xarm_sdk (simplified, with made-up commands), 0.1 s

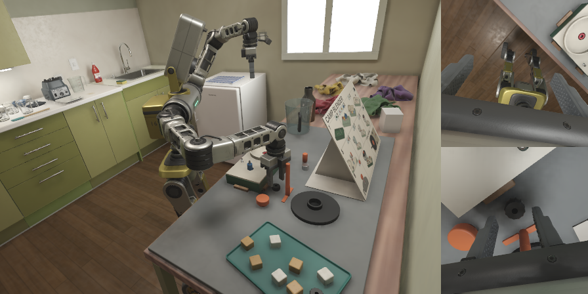R 447 -306 1000, 0 0 -100, 76 65 0, 49. L 376 145 1311, 0 0 -100, 0 -100 0, 110. Base. Camera 383 -1108 1589, -15 87 -47, 99 10 -12
right.set_servo_cartesian([446.8, -305.6, 999.8, 179.9, 0.0, 130.3])
right.set_gripper_position(380)
left.set_servo_cartesian([376.2, 145.3, 1311.3, 180.0, 0.0, 0.0])
left.set_gripper_position(850)
base.move(0.0, 0.0, 0.0)

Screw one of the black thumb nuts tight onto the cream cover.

right.set_servo_cartesian([445.9, -305.1, 995.8, 179.8, 0.0, 130.3])
